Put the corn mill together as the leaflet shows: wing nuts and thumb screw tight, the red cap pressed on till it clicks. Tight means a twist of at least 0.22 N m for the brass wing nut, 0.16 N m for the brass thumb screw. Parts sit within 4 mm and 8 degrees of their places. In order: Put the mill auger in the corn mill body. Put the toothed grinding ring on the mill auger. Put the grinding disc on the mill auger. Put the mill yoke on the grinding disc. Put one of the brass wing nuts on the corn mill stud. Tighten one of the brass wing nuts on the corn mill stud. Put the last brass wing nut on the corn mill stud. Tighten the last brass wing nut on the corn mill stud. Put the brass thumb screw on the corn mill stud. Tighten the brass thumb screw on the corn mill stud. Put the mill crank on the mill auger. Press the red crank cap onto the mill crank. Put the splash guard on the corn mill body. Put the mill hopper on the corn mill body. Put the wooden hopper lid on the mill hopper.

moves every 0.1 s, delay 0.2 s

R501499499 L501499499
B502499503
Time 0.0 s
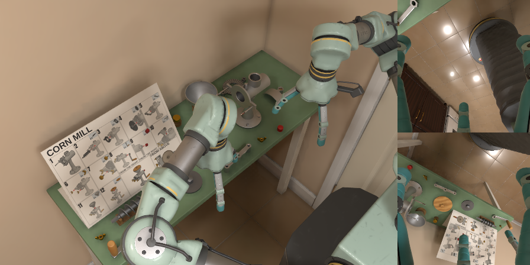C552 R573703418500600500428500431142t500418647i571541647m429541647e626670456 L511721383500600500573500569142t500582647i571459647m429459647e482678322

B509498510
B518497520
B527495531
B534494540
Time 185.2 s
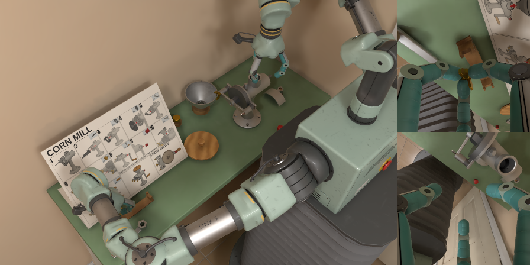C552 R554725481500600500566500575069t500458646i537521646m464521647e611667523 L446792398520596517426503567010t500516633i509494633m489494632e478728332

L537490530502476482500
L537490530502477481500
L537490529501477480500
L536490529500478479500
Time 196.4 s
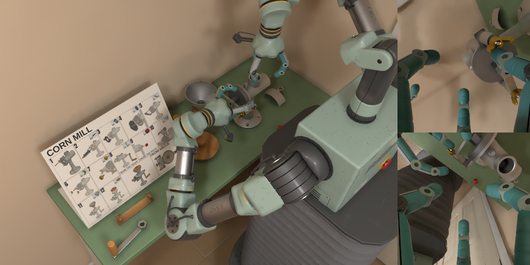C552 R554725482500600500566500575069t500458646i537521646m464521647e610667523 L539755476572524565481597485074t500545647i539478647m461478646e494775376

L509514492t500501500
L504517498t500503500
L498518504t500505500
L495515507499500500500
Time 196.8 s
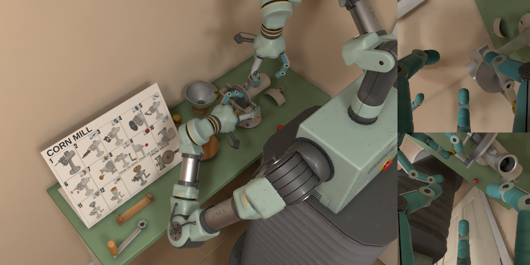C552 R554725481500600500566500575069t500458646i537521646m464521647e610667523 L543759472572524565482597484070t500539646i539478647m461478646e497777372

L491509511t500507501
L490503512
L489496513t500505500
L490490511
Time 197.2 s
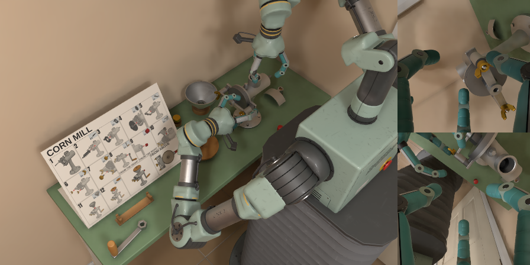C552 R554725481500600500566500575069t500458646i537521646m464521647e610667523 L540763476572525564482597483073t500545647i539478647m461478646e497777374

L493485508
L497481504
L503481498t500498500
L507482493t500496500
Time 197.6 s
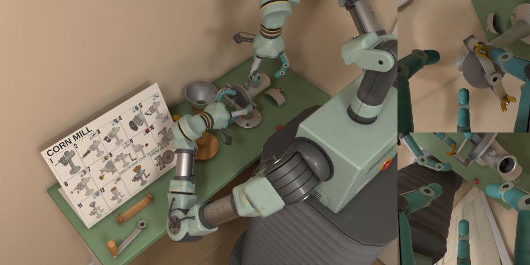C552 R554725481500600500566500575069t500458646i537521646m464521647e610667523 L537759479572525564482597483077t500550646i539478647m461478646e495775378

L511488488t500494500
L514493486t500492500e504504495
L517499483t500489500
L519505480t500488499
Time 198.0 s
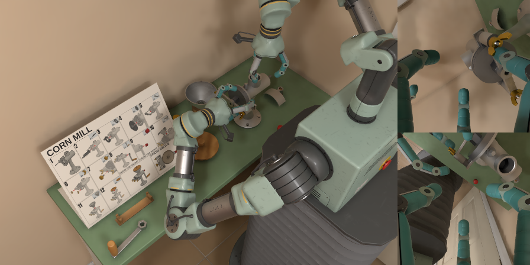C552 R554725482500600500566500575069t500458646i537521646m464521647e610667523 L538755478571525566480597485078t500552647i539478647m461478646e494774377

L519512482t500491499
L509516492t500499500
L500518502t500503500
L494517508t500505501
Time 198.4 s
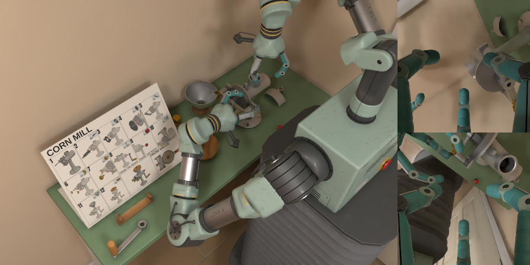C552 R555725480500600501566500575069t500458646i537521646m464521647e610667523 L543758472572525565481597484068t500537646i539478647m462478646e497777373

L491512512t500507501
L490505513t500507501
L490497512t500507501
L490491511t500505500
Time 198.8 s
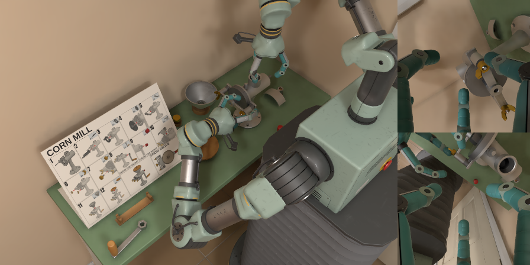C552 R554725481500600500566500575069t500458646i537521646m464521647e610667523 L541763476572525564482597483071t500542646i539478647m462478646e498778374

L493485508t500503500
L496482505
L501481500t500498500
L505482495t500496500
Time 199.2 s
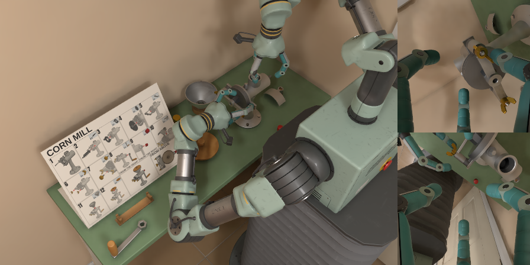C552 R554725481500600500566500575069t500458646i537521646m464521647e610667523 L538760479572525564482597483076t500550647i539478647m462478646e496776378

L510486490t500494500
L513490487t500493499
L516498484t500490499
L518503481t500488499
